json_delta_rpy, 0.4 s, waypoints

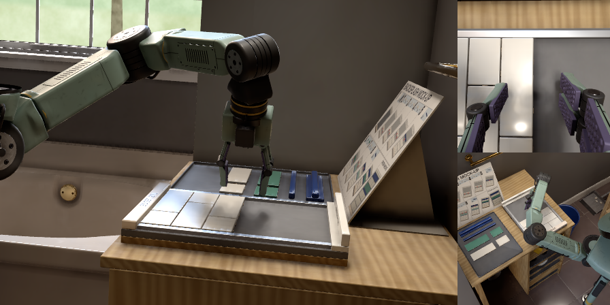R 690 -76 91, 11 37 -92, 94 -35 -3, 61. Base. Camera 378 -1171 360, 24 95 -19, 97 -23 7

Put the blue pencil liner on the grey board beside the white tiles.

{"arm": {"position": {"x": 97.4, "y": 137.7, "z": 6.3}, "rotation": {"roll": -2.7, "pitch": -0.2, "yaw": -0.2}}}
